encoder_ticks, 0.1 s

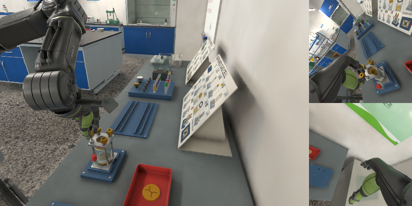R joints 116 37 -76 95 82 -98 56, 502 -149 423, 0 0 -100, 100 0 0, 96, tips 15 -12 123, 21 106 124, 4 106 125, -13 107 122, -28 104 102. L joints 110 24 -125 88 107 -108 165, 447 232 148, -14 4 -99, 37 -92 -9, 11, tips 14 -33 124, 24 -58 125, 6 -59 125, -10 -42 56, -22 -42 51. Torso joints 450. Base. Camera 787 -55 467, -38 79 -48, 90 44 1
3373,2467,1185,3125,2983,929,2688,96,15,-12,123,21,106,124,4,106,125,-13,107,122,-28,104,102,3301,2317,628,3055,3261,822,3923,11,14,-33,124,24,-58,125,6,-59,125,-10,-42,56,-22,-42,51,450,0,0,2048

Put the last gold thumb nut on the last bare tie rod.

3373,2467,1185,3125,2983,929,2687,96,15,-12,123,21,106,124,4,106,125,-13,107,122,-28,104,102,3298,2317,627,3055,3259,825,3924,0,15,-49,119,22,-49,122,6,-52,122,-10,-42,57,-22,-42,52,450,0,0,2048
